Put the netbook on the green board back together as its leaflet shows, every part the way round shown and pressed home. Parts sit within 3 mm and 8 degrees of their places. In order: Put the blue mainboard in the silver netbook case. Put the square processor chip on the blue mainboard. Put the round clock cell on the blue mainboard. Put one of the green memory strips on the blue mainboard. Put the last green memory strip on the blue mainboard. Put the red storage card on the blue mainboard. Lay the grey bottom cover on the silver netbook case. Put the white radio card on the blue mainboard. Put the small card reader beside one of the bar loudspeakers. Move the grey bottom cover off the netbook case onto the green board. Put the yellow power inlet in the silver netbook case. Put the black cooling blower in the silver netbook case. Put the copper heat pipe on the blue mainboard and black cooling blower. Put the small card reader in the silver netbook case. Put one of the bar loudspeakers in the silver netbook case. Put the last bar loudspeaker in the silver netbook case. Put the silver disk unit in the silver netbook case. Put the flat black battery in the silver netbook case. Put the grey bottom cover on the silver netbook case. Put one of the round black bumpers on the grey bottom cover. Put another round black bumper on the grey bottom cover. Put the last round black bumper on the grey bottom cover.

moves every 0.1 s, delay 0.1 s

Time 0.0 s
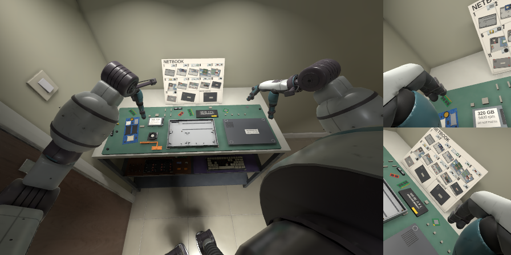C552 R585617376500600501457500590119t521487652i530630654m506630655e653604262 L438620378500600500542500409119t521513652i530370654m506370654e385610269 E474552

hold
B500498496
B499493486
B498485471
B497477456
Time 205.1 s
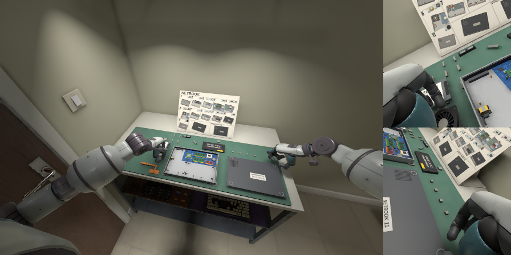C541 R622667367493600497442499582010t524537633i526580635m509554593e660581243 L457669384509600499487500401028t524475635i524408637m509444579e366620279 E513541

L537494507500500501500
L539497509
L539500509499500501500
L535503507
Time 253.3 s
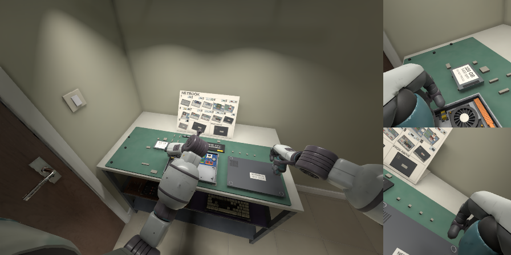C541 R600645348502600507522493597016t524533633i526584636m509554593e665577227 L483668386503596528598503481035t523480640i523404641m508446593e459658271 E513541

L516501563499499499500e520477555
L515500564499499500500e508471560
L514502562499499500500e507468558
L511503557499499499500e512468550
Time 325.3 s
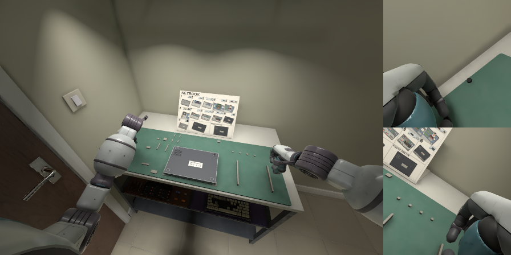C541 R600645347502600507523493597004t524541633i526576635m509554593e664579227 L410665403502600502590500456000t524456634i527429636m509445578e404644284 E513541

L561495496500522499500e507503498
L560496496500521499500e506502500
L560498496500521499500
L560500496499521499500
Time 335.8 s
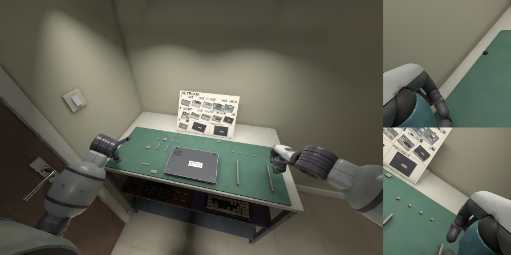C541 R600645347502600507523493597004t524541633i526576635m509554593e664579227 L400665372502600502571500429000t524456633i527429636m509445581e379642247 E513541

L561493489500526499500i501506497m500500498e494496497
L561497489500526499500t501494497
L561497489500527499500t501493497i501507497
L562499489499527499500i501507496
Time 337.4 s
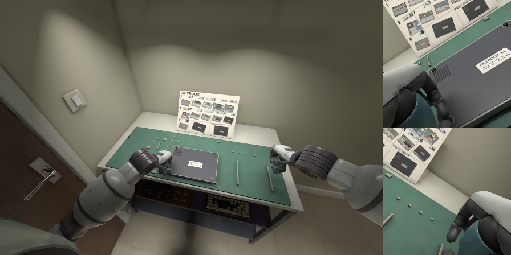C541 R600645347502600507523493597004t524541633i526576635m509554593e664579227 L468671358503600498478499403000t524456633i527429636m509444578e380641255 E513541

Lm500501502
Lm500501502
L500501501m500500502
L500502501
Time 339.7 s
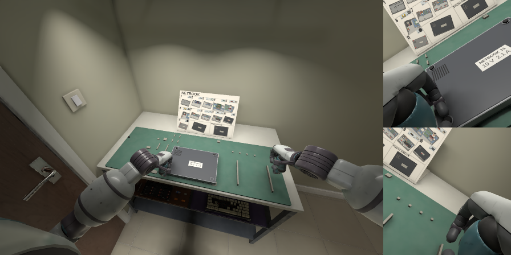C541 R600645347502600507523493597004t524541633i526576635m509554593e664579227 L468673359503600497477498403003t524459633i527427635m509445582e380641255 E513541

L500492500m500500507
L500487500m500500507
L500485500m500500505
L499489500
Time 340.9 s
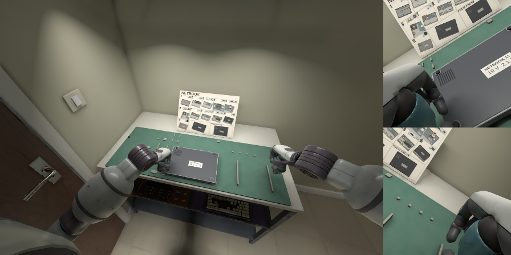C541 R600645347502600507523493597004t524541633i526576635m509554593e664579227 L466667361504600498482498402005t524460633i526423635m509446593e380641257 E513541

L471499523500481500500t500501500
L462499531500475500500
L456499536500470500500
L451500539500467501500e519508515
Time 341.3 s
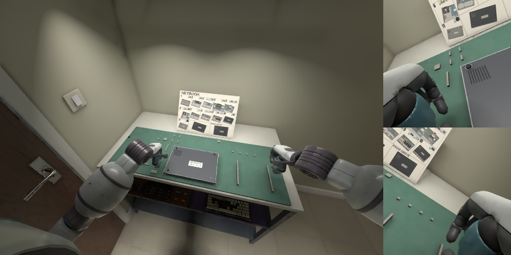C541 R600645347502600507523493597004t524541633i526576635m509554593e664579227 L451667373505600498515498401006t524461633i526422635m509446593e386644259 E513541

L450501540500466501500e521507520
L449501541501466502500e522506525
L450502540501466502500e525505529
L450503540500467502500e525502533
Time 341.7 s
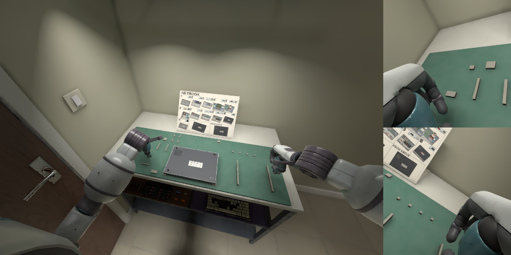C541 R600645347502600507523493597004t524541633i526576635m509554593e664579227 L431667389505600501558497419006t524461633i526422635m509446593e395647268 E513541

L450502541500466501500e525498538
L450504541500466502500e524494541
L450504541500466502500e523490544
L451504540500467502500e522486547
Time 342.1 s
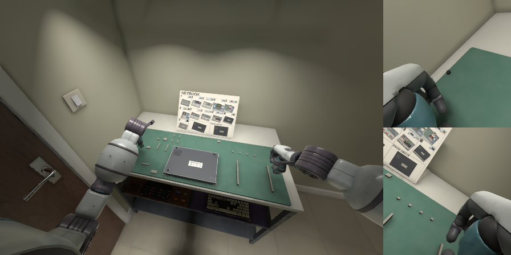C541 R600645347502600507523493597004t524541633i526576635m509554593e664579227 L411669405505600502589497454006t524461633i526422635m509446593e405645284 E513541

L452504539500468502500e521481548
L458505534500472502500e518479544
L466503528501477502500e514479539
L475503520501483502500
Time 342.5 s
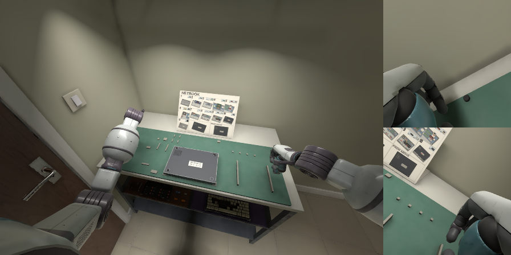C541 R600645347502600507523493597004t524541633i526576635m509554593e664579227 L394671419503600503600497492006t524461633i526422635m509446593e412637302 E513541

L482502514501488502500
L490499508501493501500
hold
L500500501500500501500
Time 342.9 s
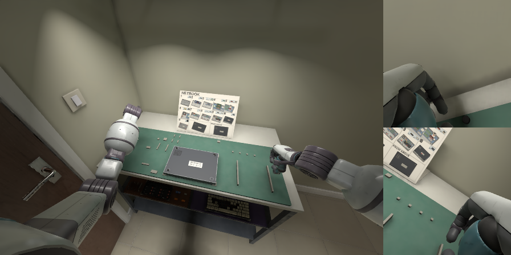C541 R600645347502600507523493597004t524541633i526576635m509554593e664579227 L389671423502600504600498504006t524461633i526422635m509446593e414633308 E513541

L500500500
hold
L500501502
L500504505
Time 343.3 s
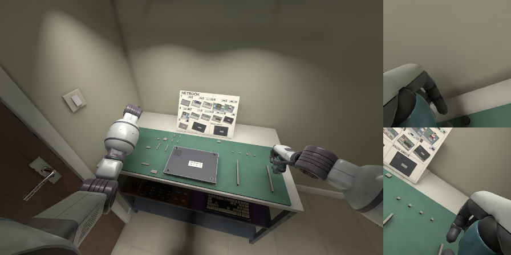C541 R600645347502600507523493597004t524541633i526576635m509554593e664579227 L389671423501600503600499503006t524461633i526422635m509446593e414633308 E513541

L499506508
L499508510
L499508512
L500509512500500501500
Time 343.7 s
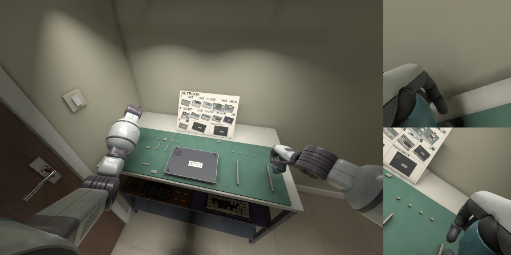C541 R600645347502600507523493597004t524541633i526576635m509554593e664579227 L388674427501600503600498503006t524461633i526422635m509446593e416631311 E513541

L500510508
L500510504
L499508501
L500506500
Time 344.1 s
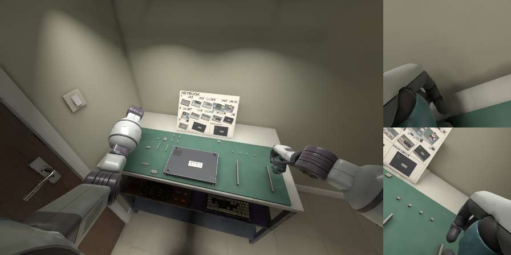C541 R600645347502600507523493597004t524541633i526576635m509554593e664579227 L388678429501600503600499503006t524461633i526422635m509446593e417629313 E513541

L500503500
hold
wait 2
Lt500498500i500502500
Lt500495500i500505500
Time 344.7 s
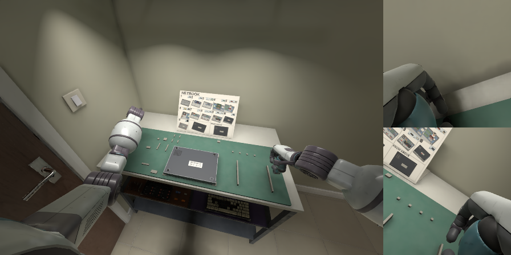C541 R600645347502600507523493597004t524541633i526576635m509554593e664579227 L388679430501600503600499503006t524461633i526422635m509446593e417630313 E513541

L500501500t500495500
Lt500496500i501505500
Lt500497500i501505500
Lt500497500i501505500
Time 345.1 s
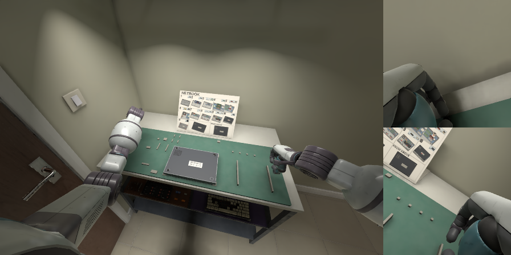C541 R600645347502600507523493597004t524541633i526576635m509554593e664579227 L388679430501600503600499503000t524456633i527428636m509446593e417630313 E513541

Lt500500499i500502499
Lt500497497i500503497m500500497
Lt501494496i501506496m500501496
Lm500500496
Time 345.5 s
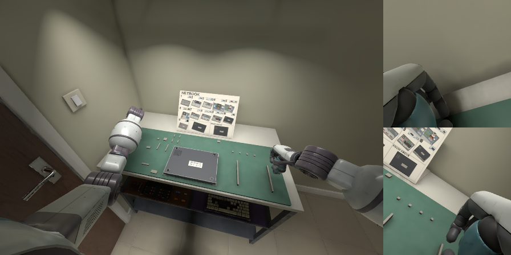C541 R600645347502600507523493597004t524541633i526576635m509554593e664579227 L388679430501600503600499503000t524456633i527429635m509446591e417630313 E513541

Lt501493497i501507497m500500496
Lm500500496
Lm500500496
Lm500500496
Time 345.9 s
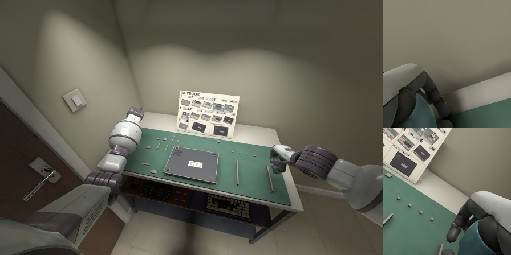C541 R600645347502600507523493597004t524541633i526576635m509554593e664579227 L388679430501600503600499503000t524456633i527429636m509446586e417630313 E513541

hold
Lm500500496
L500498500
L500494500
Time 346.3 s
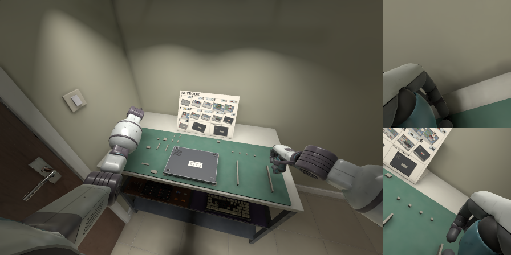C541 R600645347502600507523493597004t524541633i526576635m509554593e664579227 L388679430501600503600499503000t524456633i527429636m509446581e417630313 E513541

L502487499500501500500m500498498
L507480496500503500500
L517477490500507500500
L531479482500511500500
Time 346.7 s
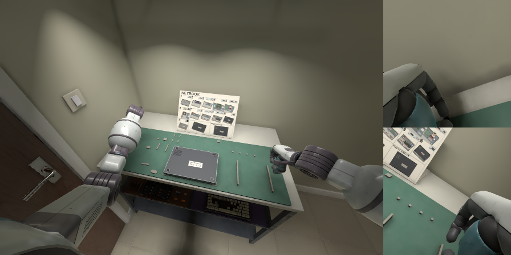C541 R600645347502600507523493597004t524541633i526576635m509554593e664579227 L390673428501600503600499500000t524456633i527429636m509444578e416631311 E513541

L543484474500516500500e494522470
L551487470500519500500e494523466
L554490467499520500500e495522467
L557493466499521499500e498520469
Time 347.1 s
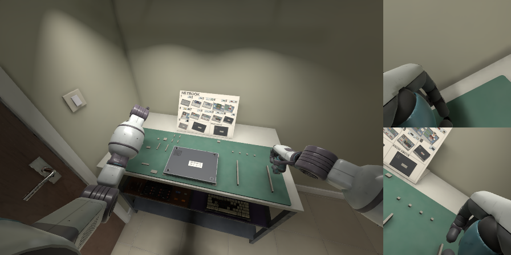C541 R600645347502600507523493597004t524541633i526576635m509554593e664579227 L408666418500600504597501478000t524456633i527429636m509444578e414641298 E513541

L557495466498521499500e498518470
L557495467499522499500e499514473
L556496467499522499500e499513474
L557498466499521499500e499512476
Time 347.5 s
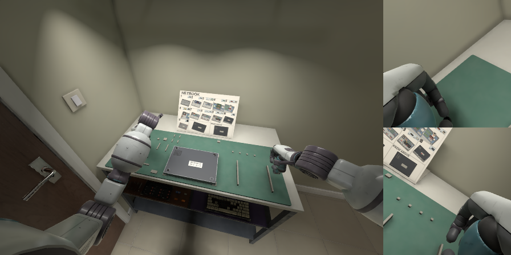C541 R600645347502600507523493597004t524541633i526576635m509554593e664579227 L430664404501600503587501450000t524456633i527429636m509444578e413647286 E513541

L557498466499521499500e500510479
L557499467499521499500e500508481
L557499467499522499500
L556500466499522499500
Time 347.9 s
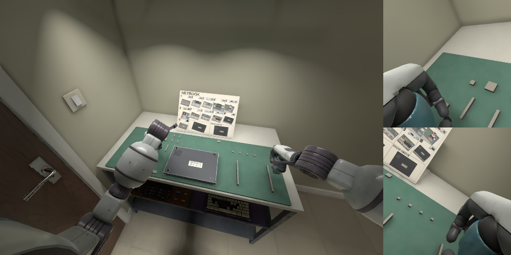C541 R600645347502600507523493597004t524541633i526576635m509554593e664579227 L453662391502600502568500427000t524456633i527429636m509444578e413651278 E513541

L557501466499522499500
L557501467499521499500e504505490
L557501467499521499500e504504493
L557502466499522499500e505504494
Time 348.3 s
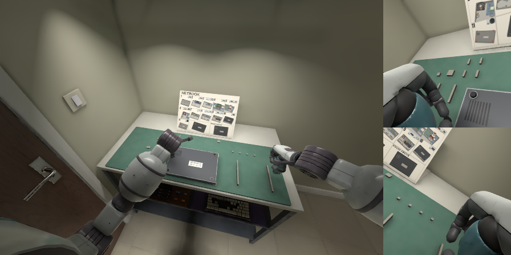C541 R600645347502600507523493597004t524541633i526576635m509554593e664579227 L476662377502600501544500410000t524456633i527429636m509444578e414653273 E513541

L558503466499522499500e508504495
L557503466499522499500e509504497
L557503467499521499500e511503498
L557504467499521499500e513503499
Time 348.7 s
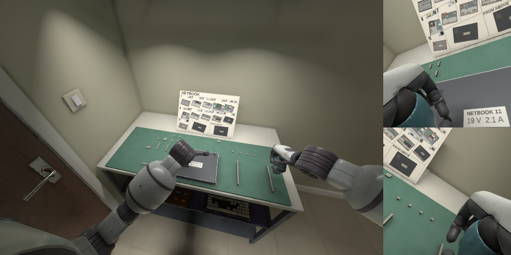C541 R600645347502600507523493597004t524541633i526576635m509554593e664579227 L498663362502600500515500401000t524456633i527429636m509444578e418654271 E513541

L556504468500521499500e514503500
L553507469499520499500e513503501
L544510474499517499500
L533511481499513499500
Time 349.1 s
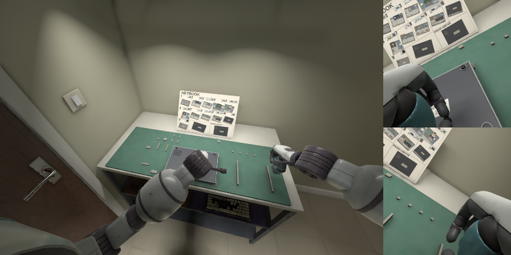C541 R600645347502600507523493597004t524541633i526576635m509554593e664579227 L520665350502600499487499401000t524456633i527429636m509444578e423655272 E513541

L521515487499508499500
L510515494500504499500
L502512499
hold
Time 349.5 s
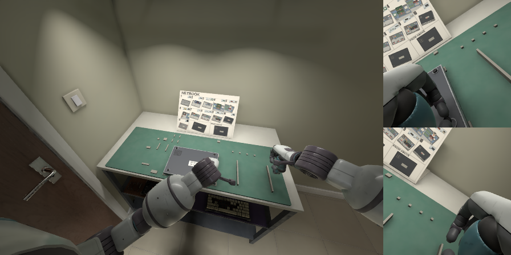C541 R600645347502600507523493597004t524541633i526576635m509554593e664579227 L528670345502600498477499403000t524456633i527429636m509444578e424656270 E513541

hold
hold
hold
L501501500
L501502500
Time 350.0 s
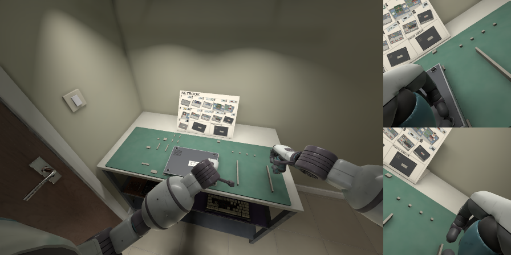C541 R600645347502600507523493597004t524541633i526576635m509554593e664579227 L527671345503600498477499403000t524456633i527429636m509444578e424656270 E513541

L501504500
L500504500
L500504500
L500503500500500499500
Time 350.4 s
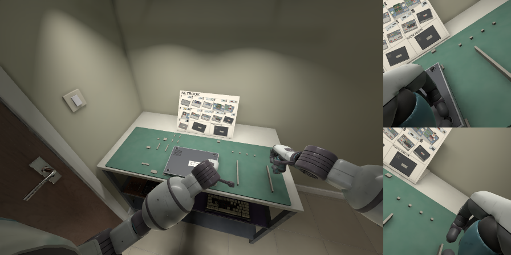C541 R600645347502600507523493597004t524541633i526576635m509554593e664579227 L528673345503600498477499403000t524456633i527429636m509444578e424657269 E513541

L500503500
L500503500
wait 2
L500501499t501496498i501504498
L500500499t500501500i500501500
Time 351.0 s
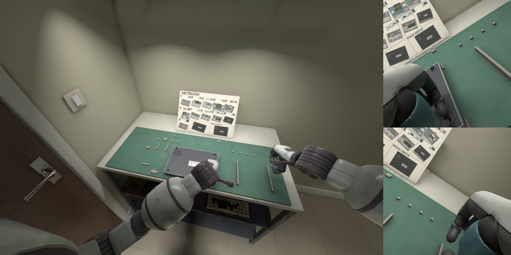C541 R600645347502600507523493597004t524541633i526576635m509554593e664579227 L528673345504600498477499403000t524456633i527429636m509444578e423657269 E513541

L501499500i500499500
hold
Lt500502500i500498500
L500498500t500503500i499496500m500501506
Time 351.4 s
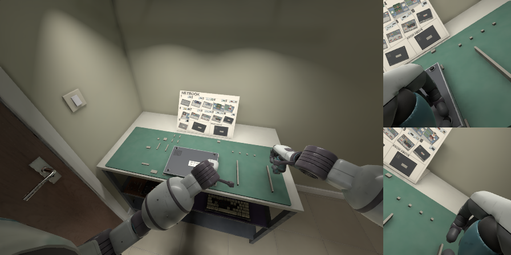C541 R600645347502600507523493597004t524541633i526576635m509554593e664579227 L528673345504600498477499403001t524458633i527428636m509444578e423657269 E513541

L500495500t500502500m500501507
L500492500i500498500m500500507
L500488500m500500507
L500485500m500501506
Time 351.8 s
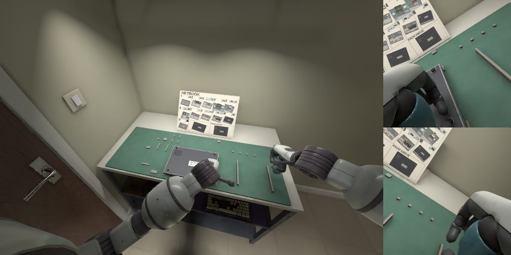C541 R600645347502600507523493597004t524541633i526576635m509554593e664579227 L528670345504600498477499403005t524460633i527425636m509445587e424656270 E513541

L500488500m500501505
hold
hold
Lm500500501
hold
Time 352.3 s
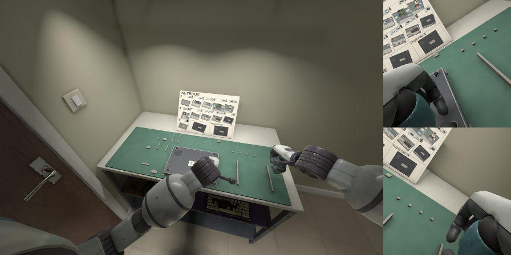C541 R600645347502600507523493597004t524541633i526576635m509554593e664579227 L528667345504600498477499403004t524460633i527425636m509446593e425656271 E513541

L500496500t500503500i499497500
L500489500t500506500i499493500
L495480501t500509500i499490500e500497510
L486475502t500509501i499491499e494495512
L471475505500500501500t500506500e481493509
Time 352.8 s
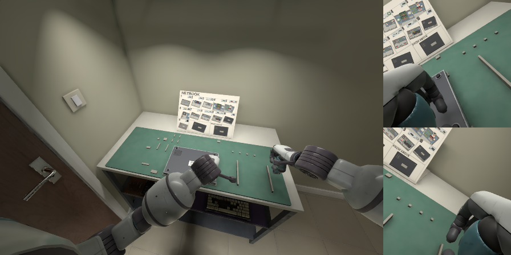C541 R600645347502600507523493597004t524541633i526576635m509554593e664579227 L526661345504600499477499403016t524467633i526416636m509446593e424655274 E513541

L455478507501500501500e467490502
L443482509e454487497
L437485509501500500500e448485493
L436486510501500500500e446482491
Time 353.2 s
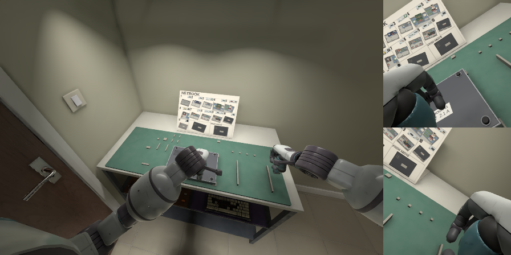C541 R600645347502600507523493597004t524541633i526576635m509554593e664579227 L508653349503600500477501403022t524471633i525412635m509446593e407651273 E513541

L437487511501500501500e446479488
L437487511502500501500e446476486
L437488510e446474483
L436490509501499501500e447472480
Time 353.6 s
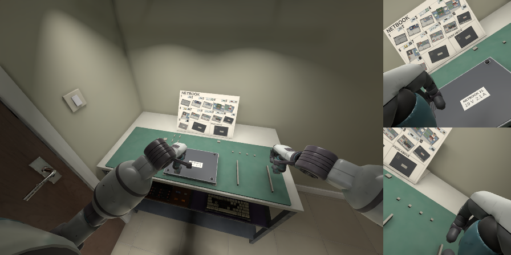C541 R600645347502600507523493597004t524541633i526576635m509554593e664579227 L482647353503600502477503403022t524471633i525412635m509446593e385641267 E513541

L436488511502499501500
L436489511
L438491510501500501500
L443490509502500501500
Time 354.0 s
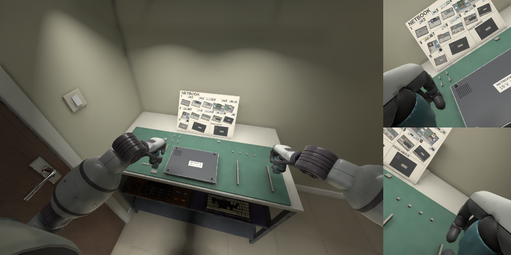C541 R600645347502600507523493597004t524541633i526576635m509554593e664579227 L456643358502600504478504403022t524471633i525412635m509446593e365628258 E513541

L451492508
L462494506
L473496505501500500500
L484498503
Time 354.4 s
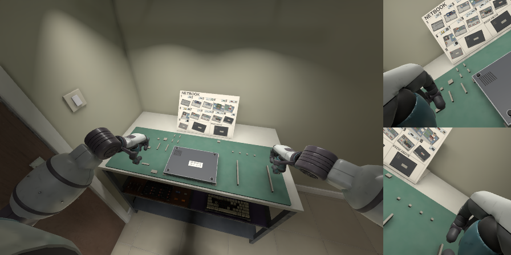C541 R600645348502600507523493597004t524541633i526576635m509554593e664579227 L438640361501600506477506403022t524471633i525412635m509446593e355619251 E513541

L492499501
L498500500
hold
hold
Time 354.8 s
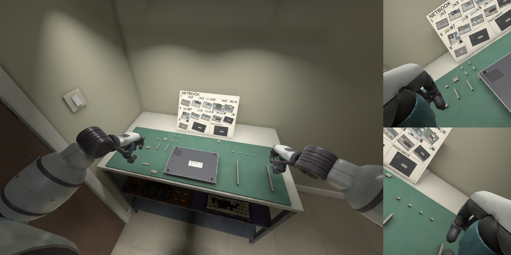C541 R600645348502600507523493597004t524541633i526576635m509554593e664579227 L434639361502600507477507403022t524471633i525412635m509446593e354618249 E513541

hold
hold
hold
hold
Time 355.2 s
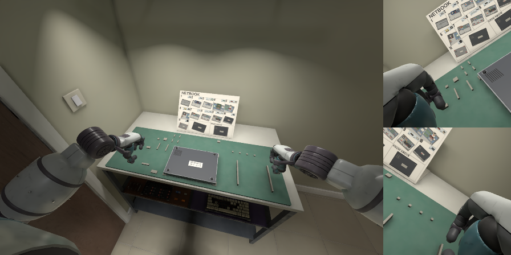C541 R600645348502600507523493597004t524541633i526576635m509554593e664579227 L434640361501600507477507403022t524471633i525412635m509446593e354618250 E513541

hold
hold
hold
hold
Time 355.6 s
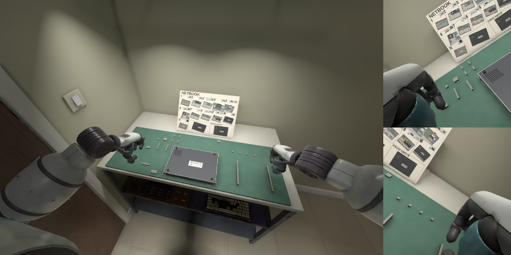C541 R600645348502600507523493597004t524541633i526576635m509554593e664579227 L434640361501600507477507403022t524471633i525412635m509446593e354618250 E513541

done
